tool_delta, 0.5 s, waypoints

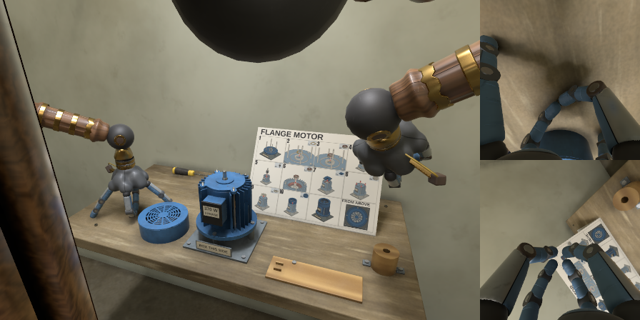R 357 281 629, 54 57 62, -84 27 47, 19, tips 0 -19 179, 19 0 178, 0 19 178, -20 0 178. L -382 568 879, 0 100 0, -16 0 99, 4, tips 0 11 162, 137 0 165, 0 -12 162, -136 0 165. Base. Camera 569, -1 39 92, 100 2 0

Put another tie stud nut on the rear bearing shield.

R500500500500501500501t500500500i500500500m500500500r500500500 L482487430500500471496t500498499i491500507m500503498r512500508 B500500500
